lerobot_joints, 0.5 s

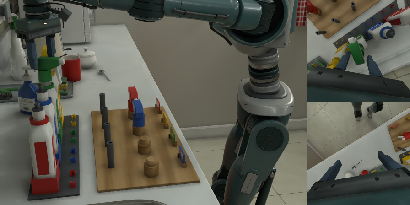R joints 121 50 -95 115 -64 98 -114, 371 -190 317, 0 0 -100, 0 100 0, 110. L joints 102 34 -97 48 -83 96 167, 608 334 245, 0 0 -100, 45 89 0, 50. Torso joints 491. Base. Camera 166 1354 569, 13 -91 -38, -99 -14 0
{"right_j1.pos": 120.6, "right_j2.pos": 50.1, "right_j3.pos": -95.0, "right_j4.pos": 115.4, "right_j5.pos": -64.3, "right_j6.pos": 98.2, "right_j7.pos": -113.7, "right_grip.pos": 100, "left_j1.pos": 101.6, "left_j2.pos": 33.7, "left_j3.pos": -97.0, "left_j4.pos": 47.5, "left_j5.pos": -82.7, "left_j6.pos": 96.1, "left_j7.pos": 166.6, "left_grip.pos": 46, "t1.pos": 491.4, "forward.pos": 0.0, "left.pos": 0.0, "turn_left.pos": 0.0}

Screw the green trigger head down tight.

{"right_j1.pos": 120.6, "right_j2.pos": 50.0, "right_j3.pos": -95.0, "right_j4.pos": 115.4, "right_j5.pos": -64.3, "right_j6.pos": 98.2, "right_j7.pos": -113.6, "right_grip.pos": 100, "left_j1.pos": 101.0, "left_j2.pos": 34.0, "left_j3.pos": -97.1, "left_j4.pos": 48.0, "left_j5.pos": -82.8, "left_j6.pos": 95.4, "left_j7.pos": 166.8, "left_grip.pos": 0, "t1.pos": 491.3, "forward.pos": 0.0, "left.pos": 0.0, "turn_left.pos": 0.0}
